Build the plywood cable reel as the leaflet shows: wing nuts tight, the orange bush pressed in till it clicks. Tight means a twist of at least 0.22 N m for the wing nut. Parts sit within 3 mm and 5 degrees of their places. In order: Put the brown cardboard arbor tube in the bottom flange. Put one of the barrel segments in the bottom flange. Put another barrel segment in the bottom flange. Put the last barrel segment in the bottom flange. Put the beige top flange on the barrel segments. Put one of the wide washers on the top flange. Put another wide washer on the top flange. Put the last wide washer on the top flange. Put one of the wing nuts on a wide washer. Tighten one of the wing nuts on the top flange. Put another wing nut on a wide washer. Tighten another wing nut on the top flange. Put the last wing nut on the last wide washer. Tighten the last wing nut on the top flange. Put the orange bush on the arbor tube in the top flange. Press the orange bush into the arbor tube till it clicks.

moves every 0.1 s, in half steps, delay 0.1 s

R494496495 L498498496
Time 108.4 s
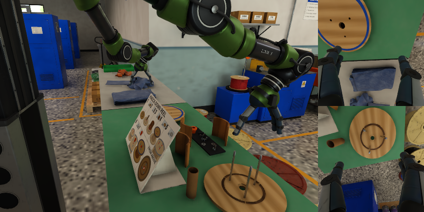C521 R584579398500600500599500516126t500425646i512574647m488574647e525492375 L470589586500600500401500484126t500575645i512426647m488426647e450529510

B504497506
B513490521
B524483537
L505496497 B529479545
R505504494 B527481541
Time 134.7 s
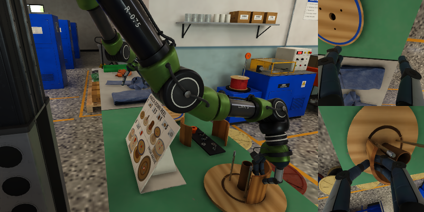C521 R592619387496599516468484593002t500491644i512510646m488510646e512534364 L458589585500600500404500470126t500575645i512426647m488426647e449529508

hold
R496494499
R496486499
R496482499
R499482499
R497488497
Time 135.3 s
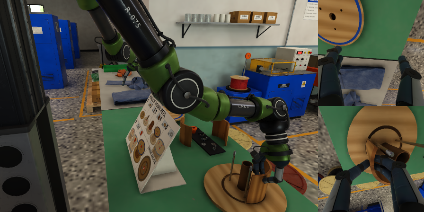C521 R592618387496599516468484593002t500491644i512510646m488510646e512535364 L458589585500600500404500471126t500575645i512426647m488426647e449529508

hold
hold
hold
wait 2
R500498497499498499500
R500500497
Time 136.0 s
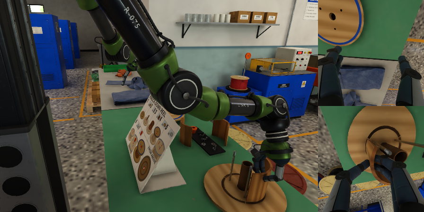C521 R592616387496599516468484593002t500491644i512510646m488510646e511535364 L458589585500600500404500470126t500575645i512426647m488426647e449529508

R500502497
R500506497
R499508496
R499510496
R500510497
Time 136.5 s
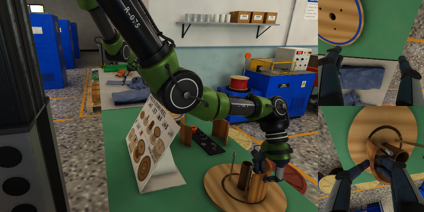C521 R592617387496599515467485593002t500491644i512510646m488510646e512535364 L458589585500600500404500470126t500575645i512426647m488426647e449529508

R499510499
Ri500475485
hold
hold
hold
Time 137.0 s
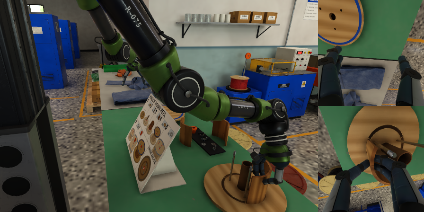C521 R592619387496599515467485593002t500491644i512510646m488510646e512534365 L458589585500600500404500470126t500575645i512426647m488426647e449529508

R499500496t500513494i500486493m500486493 L507488473503514497500
Rt500499500i500499500m500499500 L520478446506532497500
Rt500499500i500501500m500501500 L534462407510554496500
Rt500498500i500503500m500503500 L545450375514574494500
Rt500497500i500504500m500504500 L554440350517588494500
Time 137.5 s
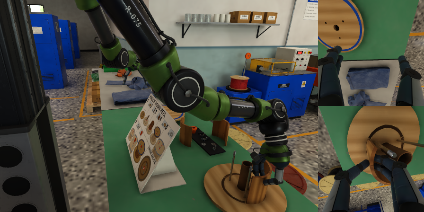C521 R592619387496599515467485593006t500488644i512512646m488511646e512534365 L462585577502600503401503489126t500575645i512426647m488426647e448535499

Rt500493500i500507500m500507500 L558434337518596496500
Rt500492501i500507500m500507500 L561432332521600499500
L561432332523600500500
R497498500 L561432332524600501500
R497496500 L558434337524596504500
